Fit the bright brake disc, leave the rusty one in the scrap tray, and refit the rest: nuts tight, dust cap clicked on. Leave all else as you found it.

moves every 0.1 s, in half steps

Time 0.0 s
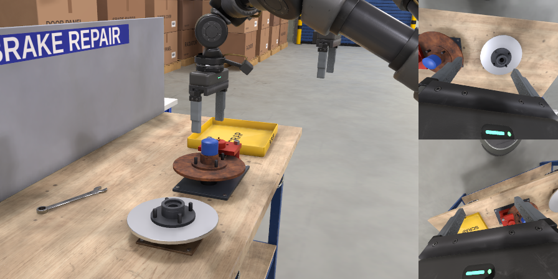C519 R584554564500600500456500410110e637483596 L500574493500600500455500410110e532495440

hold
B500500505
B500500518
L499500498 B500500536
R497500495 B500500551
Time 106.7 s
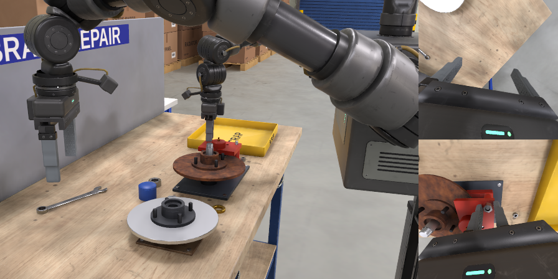C519 R501614589500600500521500598025e552524615 L437574423500600500507500400110e492496393

R500500500500612500500e499494498
R500500500500614500500e495490494
R500500500500614500500
R501498498500612500500
R500500500500610500500e498506499
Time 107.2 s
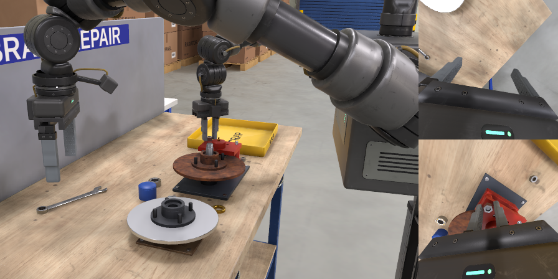C519 R501614589500600500594500535025e552525616 L437574423500600500508500400110e492496393

R500500500500610500500e495490494
R500500500500612500500
R501498498500612500500
R502500501500612500500e498506499
R502500501500612500500e499492498
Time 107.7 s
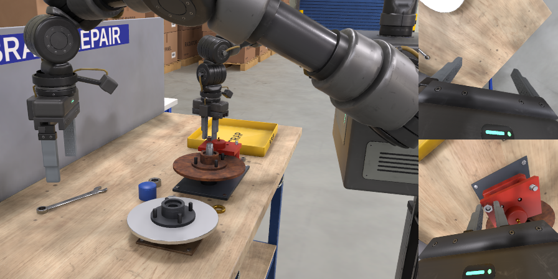C519 R501614589500600500580500441025e552525615 L437574423500600500508500400110e492496393

R500500500500612500500e499490498
R500498500500612500500
R500498500498608499500
R500500500498582499500
R500498500500552500500e500500500
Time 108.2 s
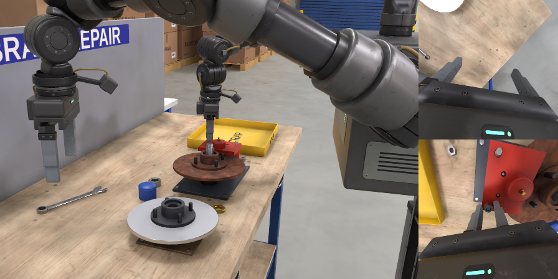C519 R501614589500600500507500400025e552525616 L437574422500600500508500400110e492496393

R500498500500524500500
hold
hold
R500500500500500500475
hold
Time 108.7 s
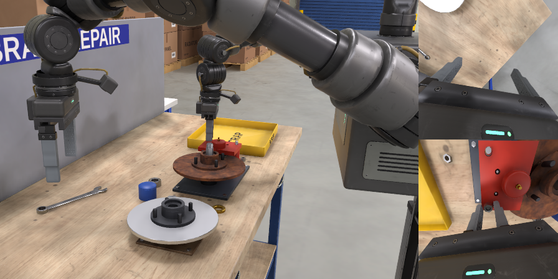C519 R501614589500600500491500400025e552525616 L437574423500600500508500400110e492496393

hold
hold
hold
hold
R500500500500454500500
R500500500500408500500
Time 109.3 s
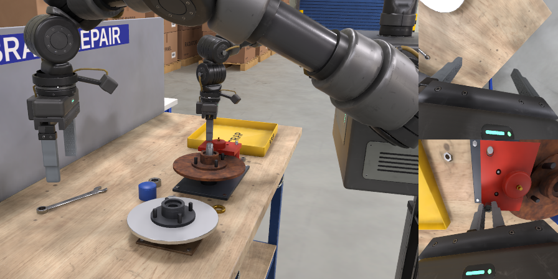C519 R501614589500600500502500400016e552525615 L437574423500600500508500400110e492496393

R500500500500388500500e499488498
R500500500500386500500
R500500500500384500500e497484495
R500500500500384500500
R500500500500384500500
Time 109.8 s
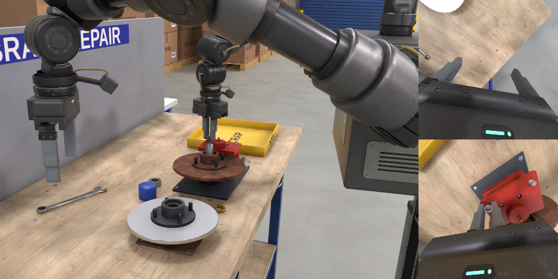C519 R501614589500600500586500449016e551522614 L437574423500600500507500400110e491496393

R500500500500384500500e497486495
R500500500500384500500
R500500500500384500500
R500500500500386500500
R500500500500384500500
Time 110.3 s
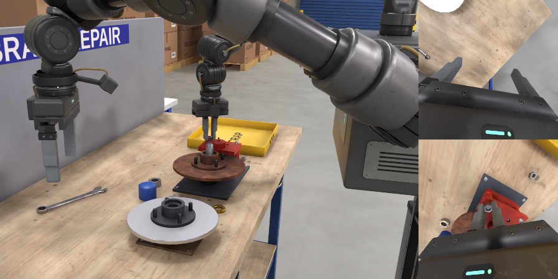C519 R501614589500600500588500547016e550519614 L437574423500600500507500400110e491496393

R500500500500386500500
R500500500500386500500
R500502500500384500500e503502503
R500502500500384500500e503512505
R500502500500386500500
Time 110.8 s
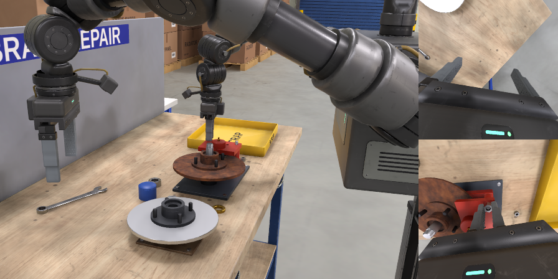C519 R501614589500600500506500600016e550519614 L437574423500600500507500400110e491496393

R500502500500386500500
R500502500500386500500
R500502500500384500500e501506502
R500502500500386500500
R500502500500386500500
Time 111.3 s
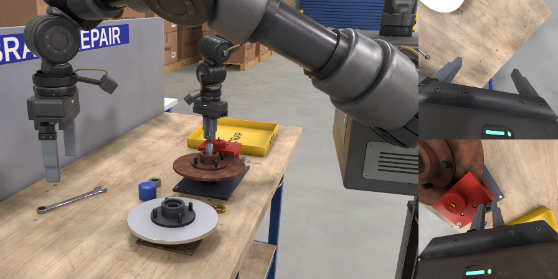C519 R501614589500600500418500557016e551519614 L437574423500600500507500400110e492496393

R500502500500384500500e500500500
R500502500500384500500
R500502500500384500500
R500502500500392500510
R500502500500430500509
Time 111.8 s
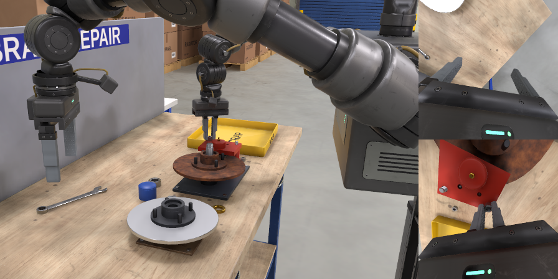C519 R501614589500600500408500461016e550518613 L437574423500600500508500400110e492496393

hold
R500502500500496500500
hold
hold
hold
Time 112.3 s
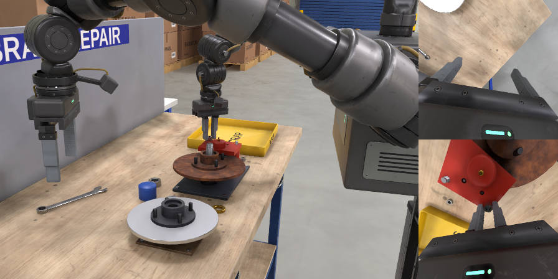C519 R501614589500600500414500450020e550518613 L437574423500600500507500400110e492496393

hold
hold
hold
R502500501500544500500
R500500500500588500500
R500500500500610500500
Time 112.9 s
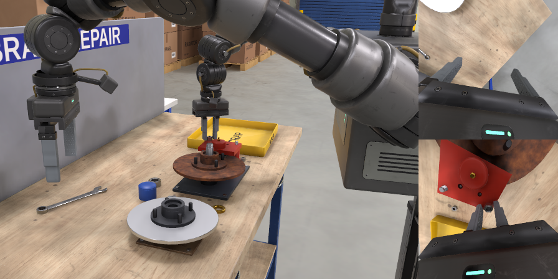C519 R501614589500600500403500477025e551519614 L437574423500600500508500400110e492496393

R500500500500612500500
R500500500500612500500
R500500500500610500500e501508502
R500500500500610500500
R500500500500610500500
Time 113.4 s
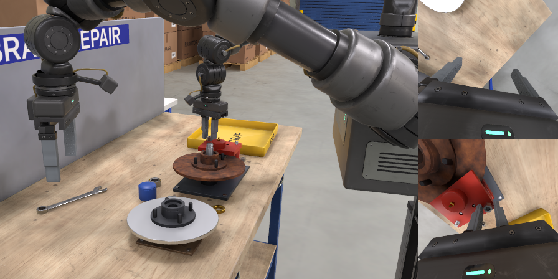C519 R500614589500600500427500568025e551522615 L437574423500600500507500400110e492496393

R502500501500612500500
R502500501500612500500e501508502
R500500500500612500500
R501498498500610500500e499492498
R501500498500610500500
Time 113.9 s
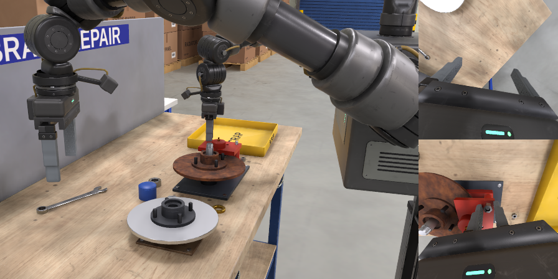C519 R501614589500600500517500599025e552524615 L437574423500600500508500400110e492496393

R501498498500612500500e497498497
R500500500500612500500
R500500500500610500500e500500500
R502500501500610500500e499492498
R500500500500610500500
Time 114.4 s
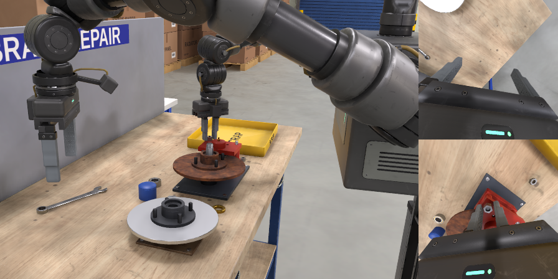C519 R501614589500600500592500540025e552523615 L437574423500600500507500400110e491496393

R500498500500612500500
R500500500501612498500e498504499
R500500500500612500500e495490494
R500500500500610500500
R501498498500610500500
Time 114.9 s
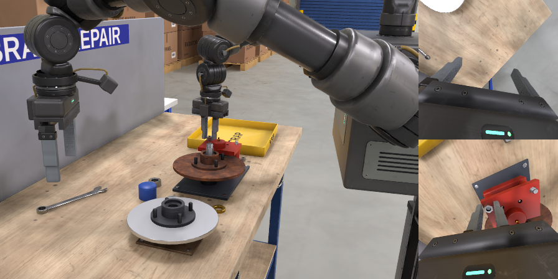C519 R500614589500600500584500445025e551523615 L437574423500600500507500400110e492496393

R502500501500612500500e501508502
R500500500500610500500e499490498
R500500500500604500500
R501498498500582500500e502496501
R502498501500552500500
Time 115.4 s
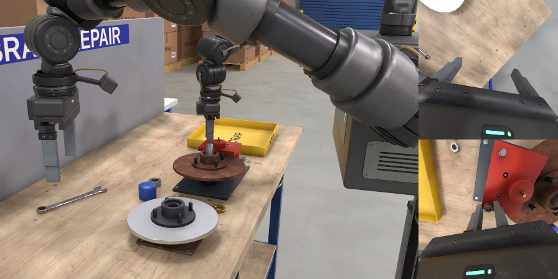C519 R501614589500600500509500400025e551523615 L437574423500600500507500400110e491496393

R500498500500524500500
R500498500
hold
R500500500500500500475
hold
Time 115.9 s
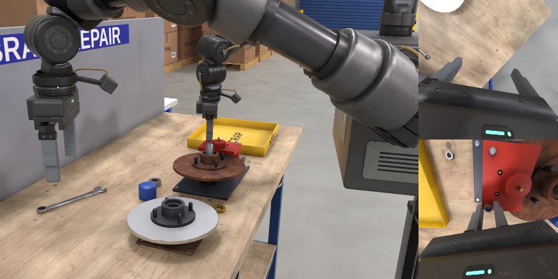C519 R501614589500600500498500400017e551523615 L437574423500600500507500400110e492496393

hold
hold
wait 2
R500500500500456500500
R500500500500410500500
R500500500500388500500e497486495
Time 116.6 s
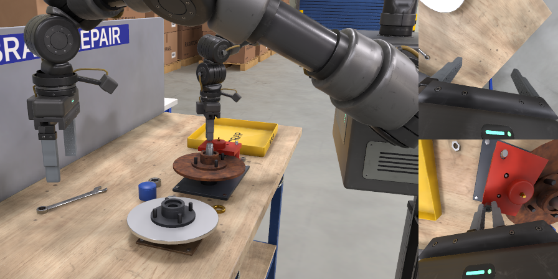C519 R501614589500600500527500404016e551523615 L437574423500600500507500400110e492496393

R500500500500386500500
R500500500500386500500
R500500500500386500500e497486495
R500500500500386500500
R500500500500386500500
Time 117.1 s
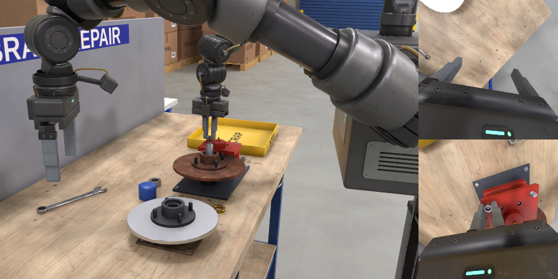C519 R501614589500600500596500472016e551519614 L437574423500600500507500400110e492496393

R500500500500386500500
R500500500500386500500
R502500501500386500500
R502500501500386500500
R500500500500386500500
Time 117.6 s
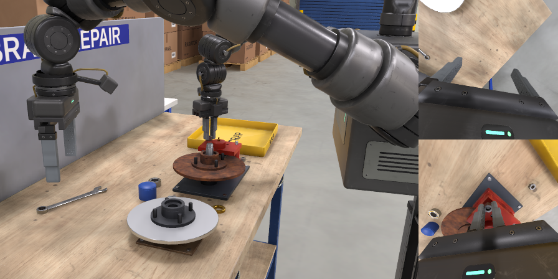C519 R501613589500600500575500567016e551518613 L437574423500600500508500400110e491496393

R500500500500386500500e499510502
R500500500500386500500
R500502500500386500500
R500502500500386500500
R500502500500386500500e501506502
